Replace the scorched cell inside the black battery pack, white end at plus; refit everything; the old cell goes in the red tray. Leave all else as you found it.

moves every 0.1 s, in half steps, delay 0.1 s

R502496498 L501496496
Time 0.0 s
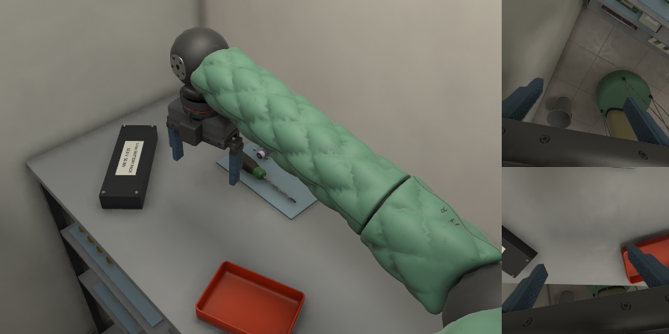C542 R488635400500600500587500450110e567593301 L364647382500600500587500450110e271630305

B499497505
L500498498 B497491517
B494482534
R500496492 B491473549
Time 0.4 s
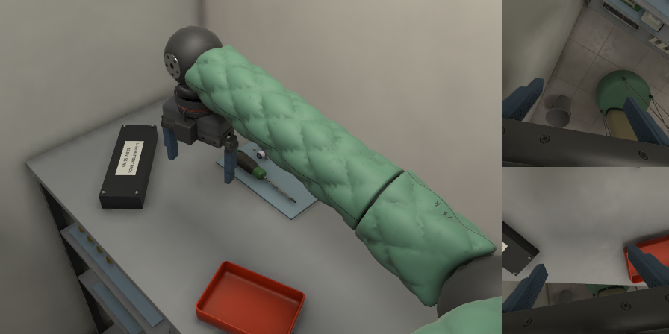C542 R484635401500600500588500453110e566593303 L361648379500600499588500453110e271630301

B489465562
L503494493 B488461569
R502496498 B487460572
B488463568
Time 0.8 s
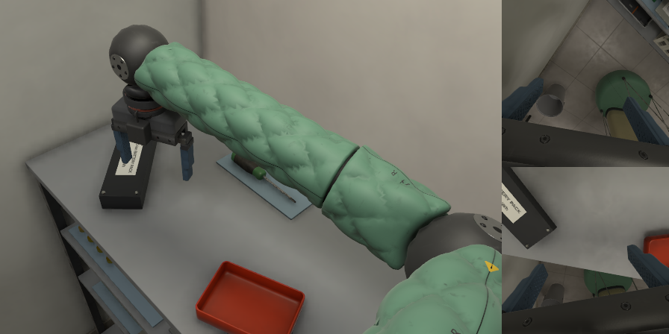C542 R463635398500600500595500469110e562593317 L346647356500600500595500469110e271630267

B489467560
B491474548
B494482535
B497492517
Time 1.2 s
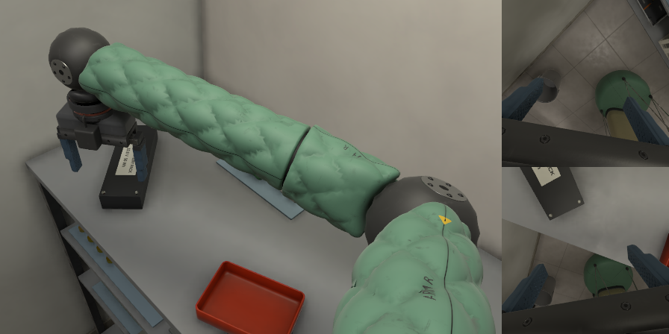C542 R445635395500600500599500485110e554593331 L336647334500600500599500485110e277630231

hold
hold
hold
hold
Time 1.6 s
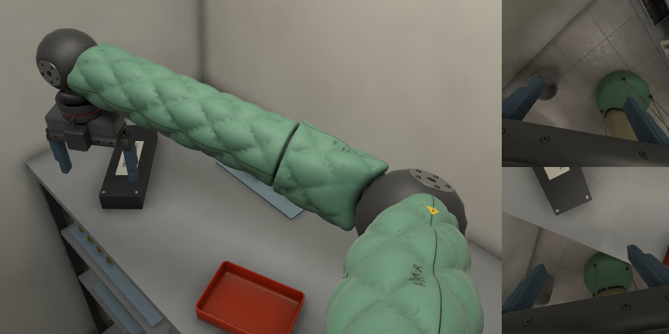C542 R442635395500600500599500487110e552593334 L334648332500600500599500486110e278630225

hold
R517500503500496500460 L513496506500508500500e477474529
R532508516500488500460 L525498522500518500500e458450555
R562518535502478502460 L543500545500534500500e460452591
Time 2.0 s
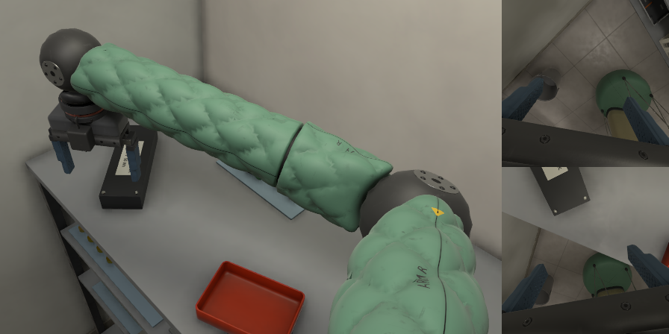C542 R445636395500600500599500488109e553593333 L336647333500600500598500483110e276629226

R582528545502472502460 L563502561500548500500e468454620
R593528549502470502474 L570502566500554500500e474450631
R589526548502468502500 L567500565502554500500e497470621
R586524545504470501500 L567500561502552498500
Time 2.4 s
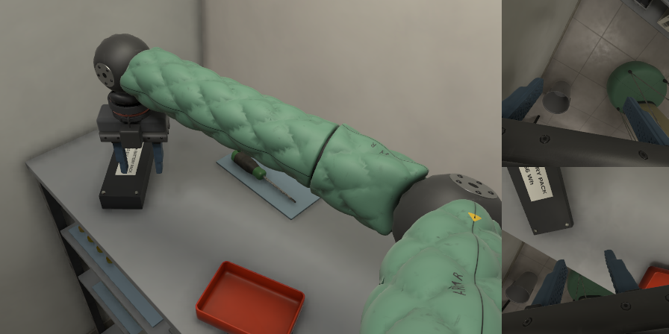C542 R460641405499600501600501508052e562591330 L347649345499600499588500452110e268617248

R588524544504470499500 L571500562502554498500
R593526548504468501500 L572500566500556500500
R598530555502464502500 L577502573500558500500
R609536561502462502500e519490492 L585502582502564498500
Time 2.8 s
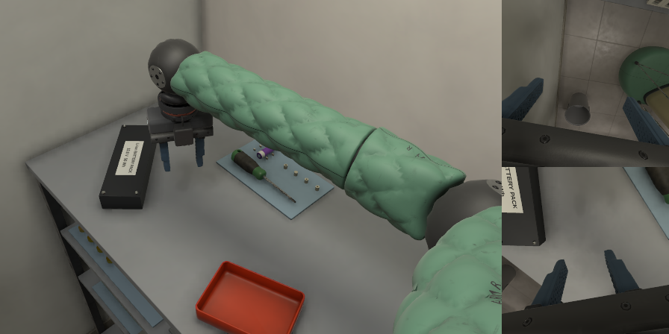C542 R478647416498600503595501530052e569590326 L361650359500600499563500422110e274619268

R612536562504462501500 L587502585502568498500
R611534560504462501500 L587502583502568500500
R605530557504462501500 L587502581502568500500
R597526551504464499500 L584502580502566500500e582512598
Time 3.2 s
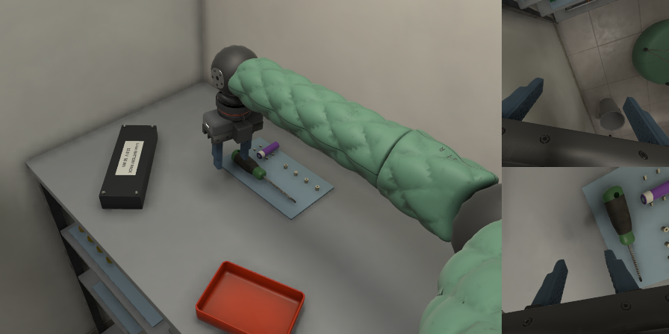C542 R501656429496600503583501555052e575588323 L379651377500600499519499402110e288624290

R575520539504474499500 L585502582502566500500
R550512525502482500500 L587502581502566500500
R522504510 L587502581502566500500
R508498500 L587504581500568500500
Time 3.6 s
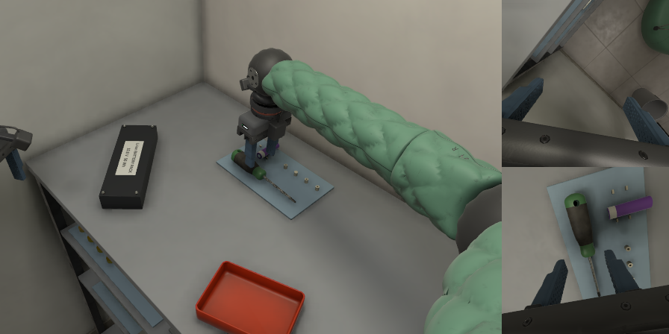C542 R514660437495600504572501569052e576587323 L396652395500600500472500404110e303625310

R502496498502500500500 L587502583500570500500
L587502583502568498500
L587502581502566498500
R499496496 L587502583502568500500
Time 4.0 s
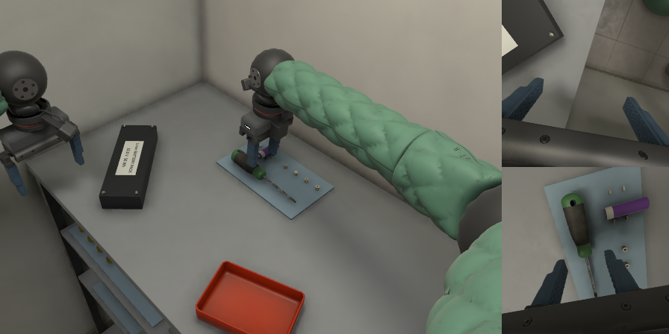C542 R515660437495600505572500569052e576587322 L414654412500600499430500428110e319620327

L585502584502566500500
L585504582502566500500
L582504578502564498500
L575502571502560498500
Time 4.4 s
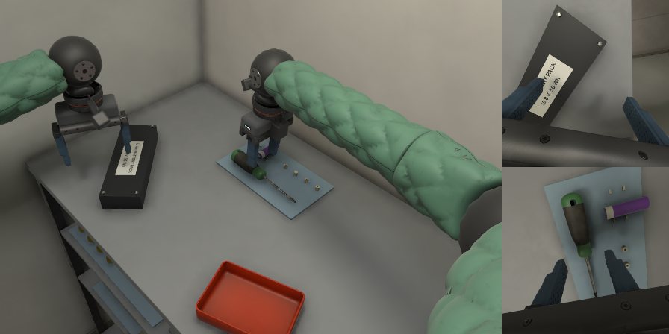C542 R515660437495600505572500569052e576587322 L431655430500600499405499469110e337613342

L555500553502544498500
L535498534502530500500
L513500514502514500500
hold
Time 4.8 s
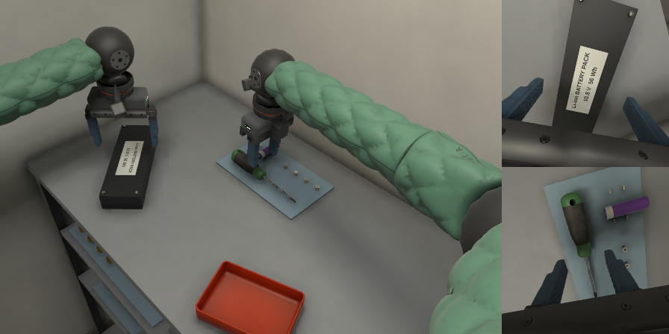C542 R515660437495600505572500569052e576587322 L442656441500600500400500497110e350607351

L497500496
hold
hold
hold
R498496498 L498496498
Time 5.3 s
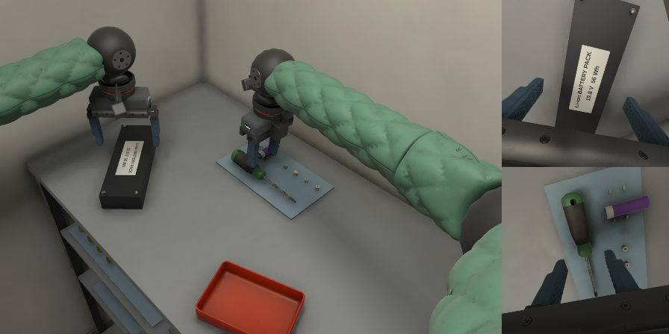C542 R515660437495600505572500569052e576587322 L442656441500600500400500497110e351607351

R495494497 L495494497
hold
hold
hold
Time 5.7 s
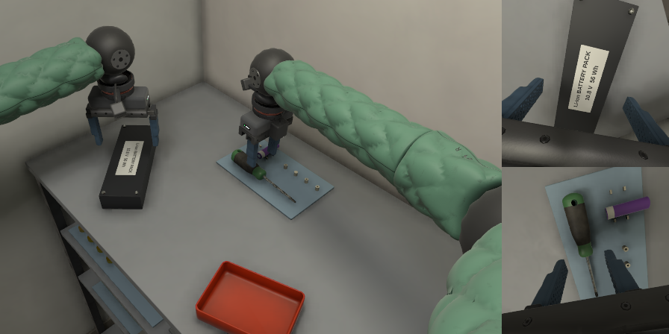C542 R515660437495600505572500569052e576587322 L442655440500600500400500497110e351607351

hold
L498506498
L498518498
L498534498
L498544498
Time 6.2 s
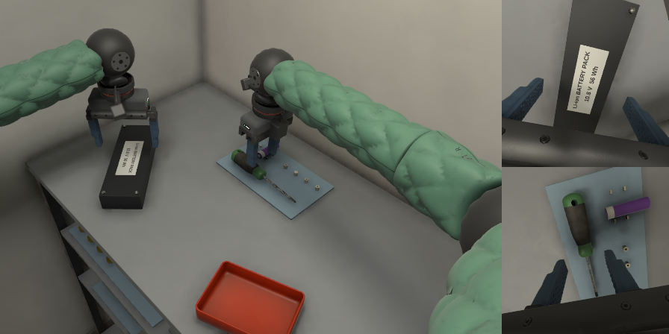C542 R515660437495600505572500569052e576587322 L441657441500600500400500497110e351607350

L498546498
L498542498
L500530498
L499518496
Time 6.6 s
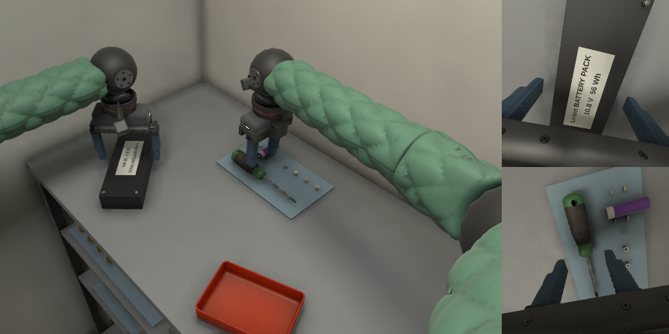C542 R515660437495600505572500569052e576587322 L441667441500600500400500497110e352611349

L498506498
hold
hold
L500496498500500500468
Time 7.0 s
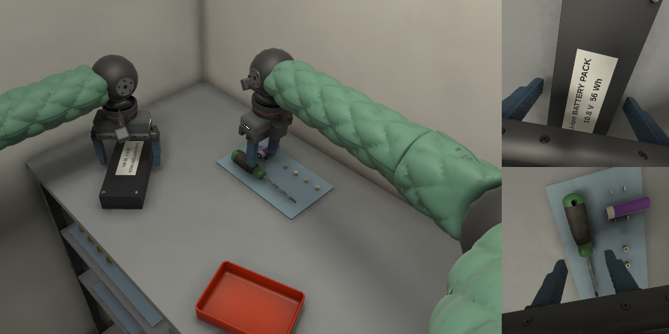C542 R515660437495600505572500569052e576587322 L441670441500600500400500497110e353612348

hold
hold
hold
L500496498500500500491
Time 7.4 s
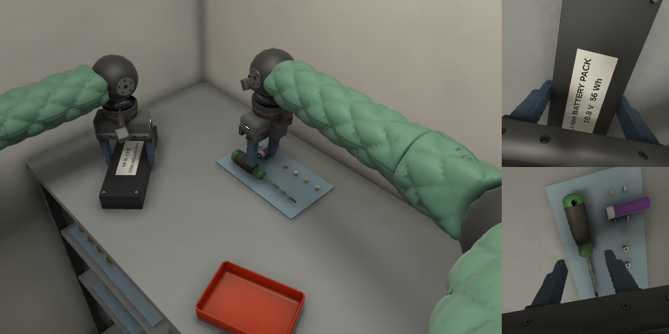C542 R515660437495600505572500569052e576587322 L441670441500600500400500497083e353612348

L500496498500500500490
hold
hold
hold
hold
L500494498
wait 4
L500488498
L499480496
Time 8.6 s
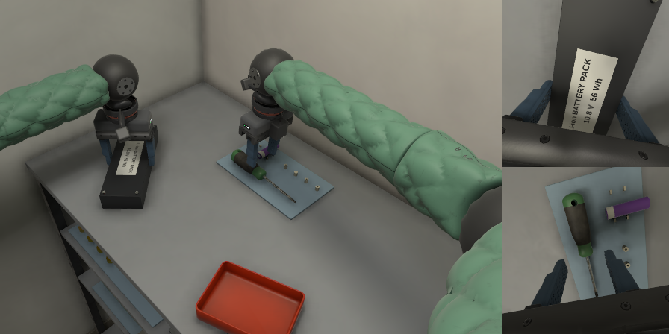C542 R515660437495600505572500569052e576587322 L441670441500600500400500497083e353612349

L503464495
L510454490
L529444480500494500500
L547444469500486500500
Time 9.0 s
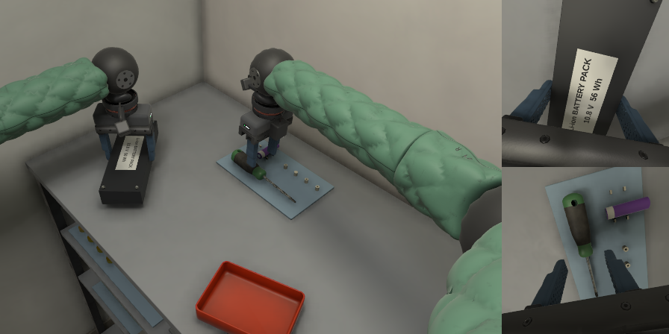C542 R515660437495600505572500569052e576587322 L443663440500600500400500497083e353610350

L565458457500472500500
L578474451500460500500
L585488445500454500500
L587492445500450498500
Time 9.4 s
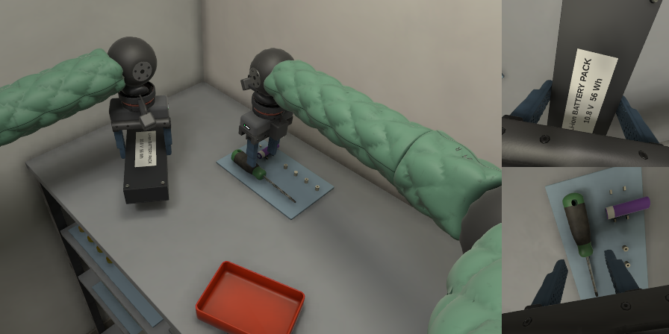C542 R515660437495600505572500569052e576587322 L455657433500600500402500479083e358611350

L585494445500450500500
L584496447500450500500
L580500448500454500500
L571506454500460498500
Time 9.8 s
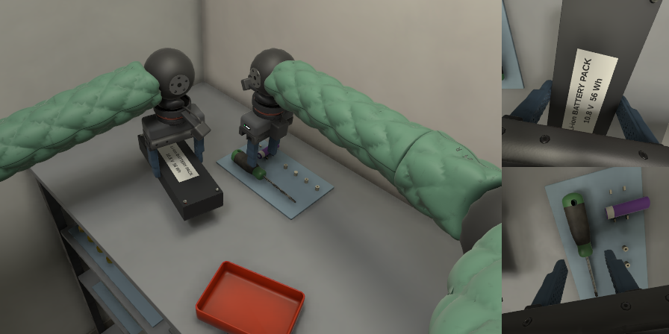C542 R515660437495600505572500569052e576587322 L473657422500600500417500445083e371618348

L556520461500474498500
L543534469500484500500
L528536478
L518536486
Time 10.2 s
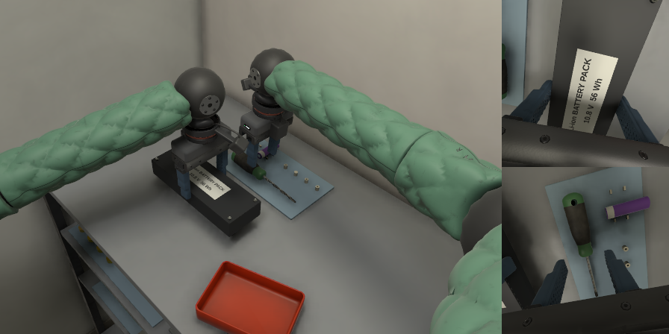C542 R515660437495600505572500569052e576587322 L486661414500600500430500429083e381623344

L509528492
L503520495
L499510496
L497502496
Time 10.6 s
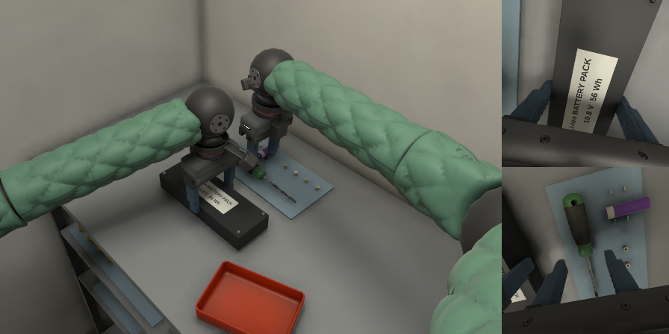C542 R515660437495600505572500569052e576587322 L489669412500600500431500428083e384626342

L498498498
hold
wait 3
L498496498500500500516
hold
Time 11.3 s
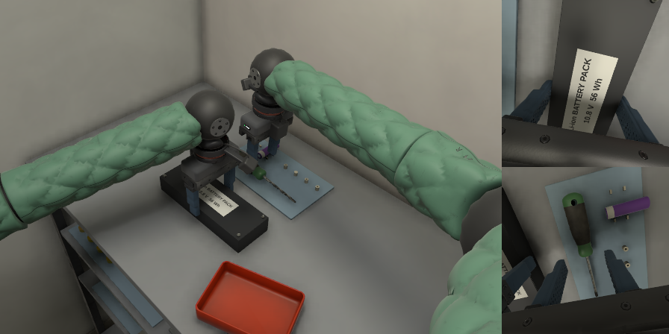C542 R515660437495600505572500569052e576587322 L489670412500600500431500428083e384626342

hold
hold
hold
hold
R498500498 L498494498
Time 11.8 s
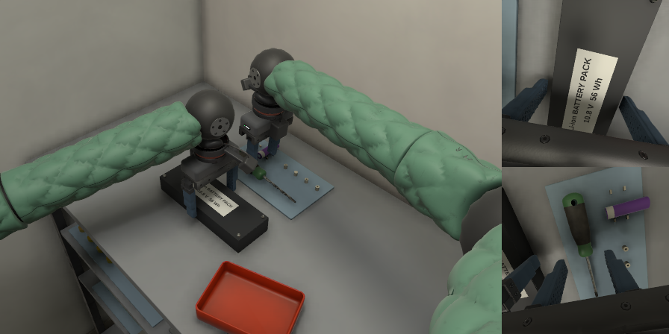C542 R515660437495600505572500569052e576587322 L489670412500600500431500428099e384626342

R498506498 L498486498
R496520499 L498470498
R496536499 L498452498502498500500
R496544499e468520512 L490436500500490500500
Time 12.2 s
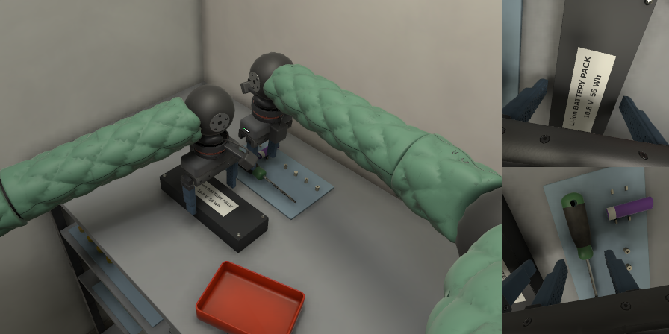C542 R514663437495600505572500569052e575588322 L489666413500600500431500428099e384625343

R498542498 L481424506500480500500
R498532498 L466410513500466500460
R497524496 L453400519500452500460e488470523
R496508499500500500460 L445396523500440498460e469444539
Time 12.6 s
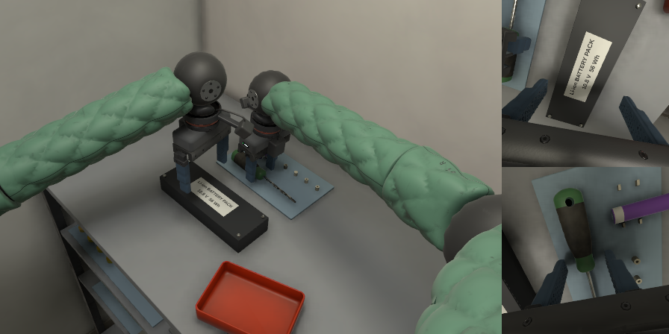C542 R514672437495600504572500569052e573591323 L484650415500600500445500417099e382622345

R498502498500500500460 L440392526500432500460e451418552
R498496498500500500460 L438396526500428500479e441402556
R499496496500500500474 L441400523500424500500e441392554
L444402525500418500500e440380550
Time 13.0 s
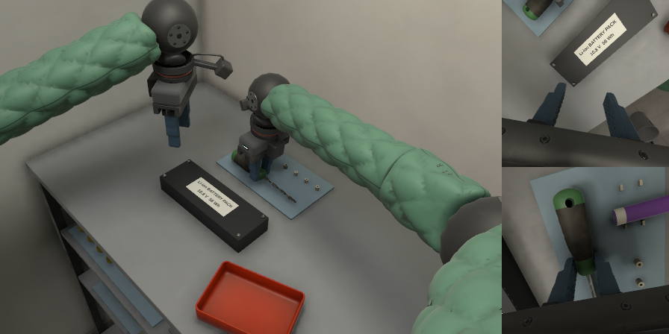C542 R514673437495600504572501569025e572592323 L473630420500600501490501401052e370608353

L444402525500412500500e442370546
L447410522500414498500e448376536
L447412520500416498500e456392527
L458430516498432498500e473416517
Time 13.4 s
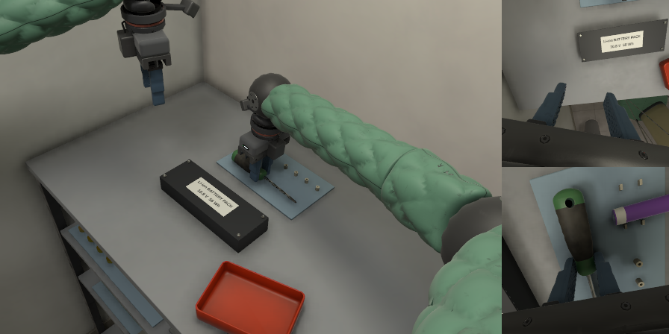C542 R514673437495600504572501569025e573592322 L462611425500600501548501412052e355583362

L470450512498452498500e488446510
L485472505500474500500
L492488500
hold
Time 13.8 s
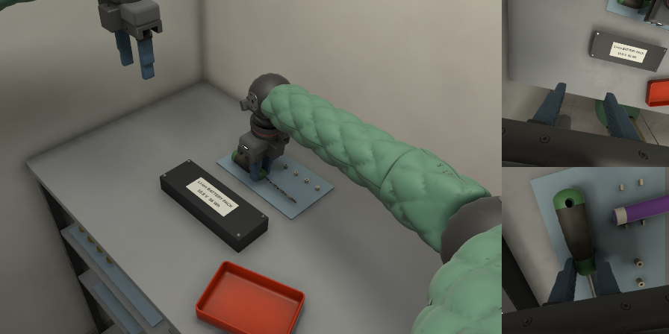C542 R514673437495600504572501569025e573592322 L457602427500600500572500431052e349570364

hold
L500498498
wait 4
R498482498 L498498498500508500500
R495464497504502499500 L498498498500518500500
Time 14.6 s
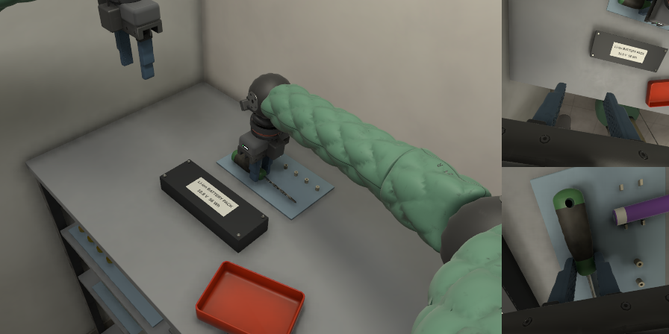C542 R514673437495600504572501569025e573592322 L457603427500600500572501430052e349570364

R483434497513508502500 L497498496500536500500
R469414498521514504500 L499496496500552500500
R451402497536522505500e524484489 L499496496500562500500
R434404496546528507500 L499496496500566500500
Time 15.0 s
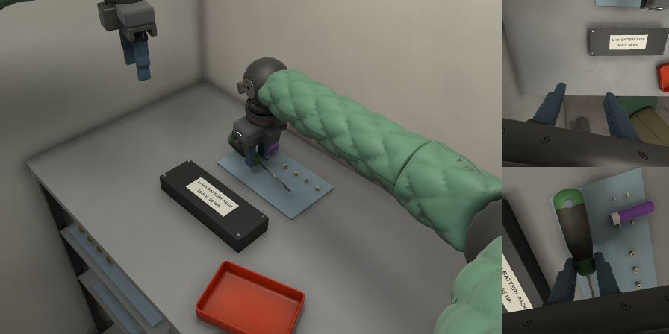C542 R510659437494599516577494563025e578589320 L457603427500600500549500413052e348570364

R426414494554532508500 L497496496500568500500
R424426494556534508500 L498496498500570500500e513490506
R424442494559534509500 L498498500500570500500
R422456495559536509500 L498498500500570500500
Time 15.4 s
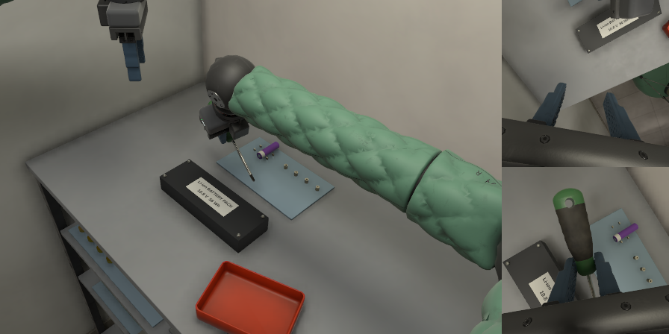C542 R495643436497585553590479539025e584589315 L457603427500600500502500400052e348567364

R423470490559536509500 L498498498500570500500
R422474488559536509500 L497496496500570500500e511492504
R426476488561536509500 L497496496500570500500
R428474487558536507500e414582508 L497496496500568500500
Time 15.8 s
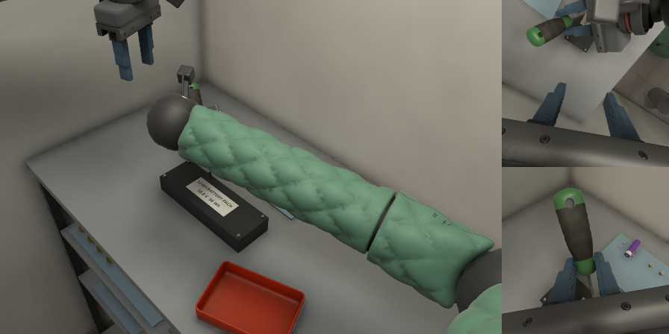C542 R480637435509557581597477505025e577602313 L457603427500600500454500411052e347565365

R426474484560536507500e401580513 L500496498500570500500
R427474481558536507500e393572516 L500496498500570500500
R431478481556534508500e389564517 L500498498500570500500
R439478481552532506500e392550519 L500498498500570500500
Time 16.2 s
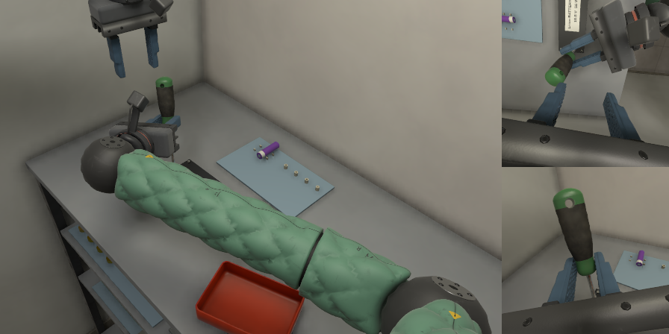C542 R466631432529522593596488473025e560618314 L456603427500600500417500445052e347563365

R456484484537524503500e417532516 L500498498500568500500
R471488487525516501500 L501496496500568500500
R489492494513508502500 L503496495500570500500
L504496497500570500500
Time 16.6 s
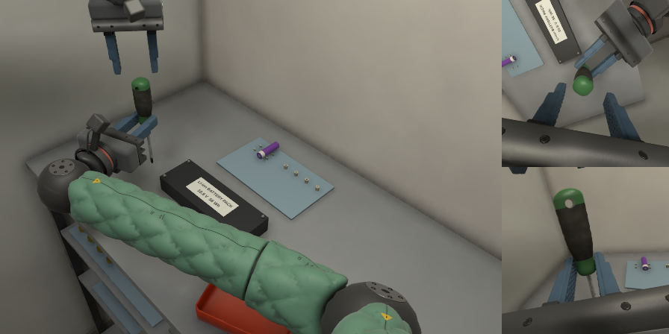C542 R457629429543500590590499457025e544625317 L456603427500600500400500491052e347561365

L504496497500564500500e513496504
L502496498500558500500
L502496498500546500500
L501498496500528500500
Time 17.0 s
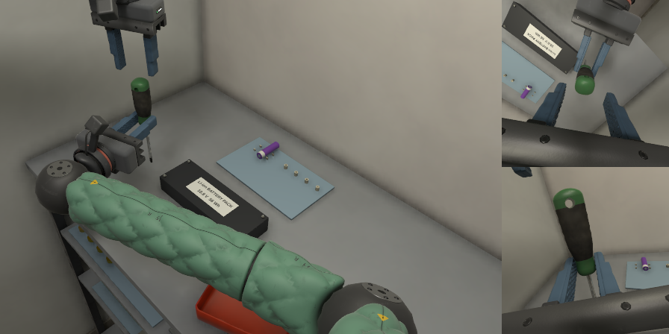C542 R457629429543500590590500457025e543626317 L456603427500600500406500534052e346559365

L501496496500514500500
hold
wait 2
L504498497
hold
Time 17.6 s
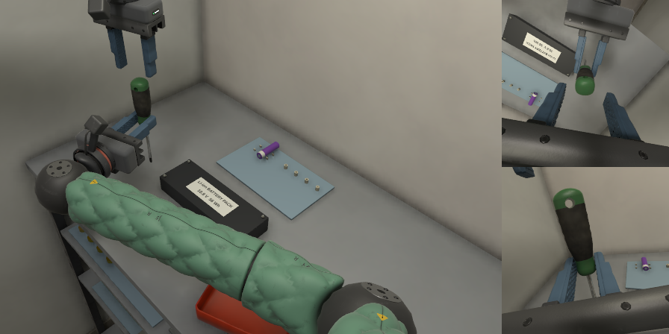C542 R457629429543500590590500457025e543626317 L456603427500600500410500543052e346559365

R505496495 L506498497
hold
hold
hold
L501508496
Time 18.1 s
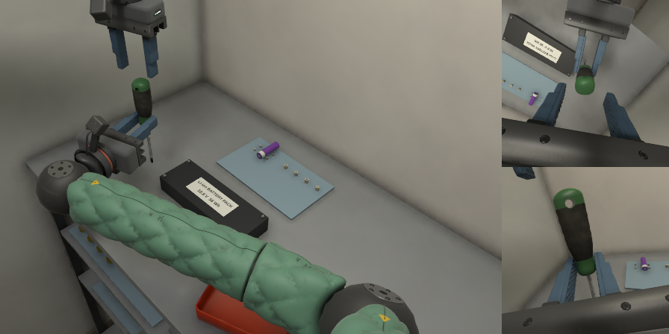C542 R457629429543500590590500457025e544626317 L457603427500600500410500543052e347559365

L503524495
R502496498 L503546495
L504564497e516532499
L502568498
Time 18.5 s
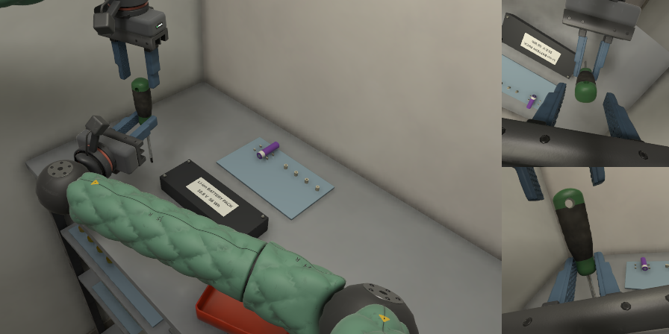C542 R457629429543500590590500457025e544626317 L457610427500600499410500543052e347562365

L501562496
L501542496
L501524496
L502508498
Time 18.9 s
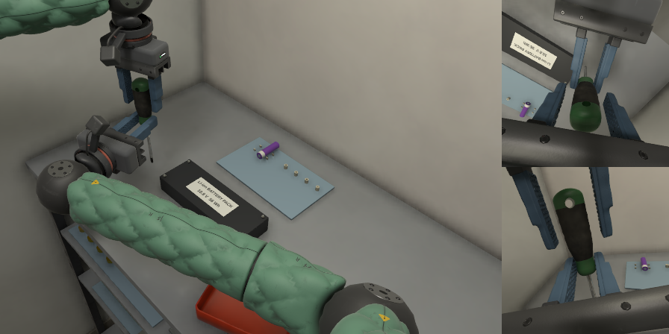C542 R457629429543500590590500457025e544626317 L457621427500600500410500543052e347568364

hold
L504496497
L503496495500500500460
L501496496500500500460
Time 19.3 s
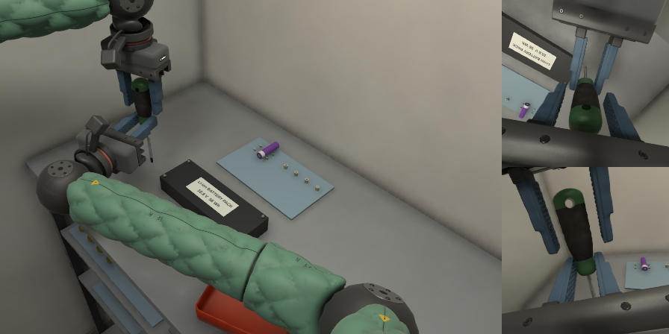C542 R457629429543500590590500457025e544626317 L457622427500600500410500543052e347568364

L502498498500500500460
hold
L502496498500500500468
hold
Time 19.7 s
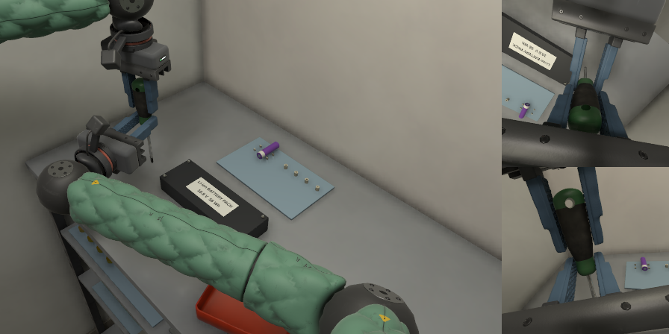C542 R457629429543500590590500457025e544626317 L457623427500600499410500543031e347569364

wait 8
R502496498500500500521 L501496496
hold
hold
L502496498
hold
